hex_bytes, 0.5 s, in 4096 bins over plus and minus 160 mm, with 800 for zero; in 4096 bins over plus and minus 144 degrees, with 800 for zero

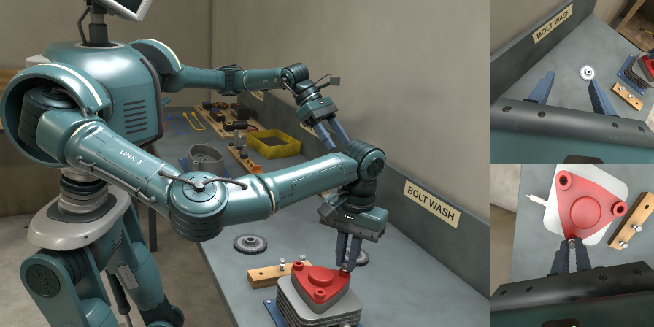R 215 476 715, -1 100 0, -82 -1 57, 12. L 254 357 1079, 54 71 -46, -65 1 -76, 60. Base. Camera 606, 2 37 93, 100 -5 0

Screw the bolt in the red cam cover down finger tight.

7F88158007F97F95F4C82800800800800800800747800800800
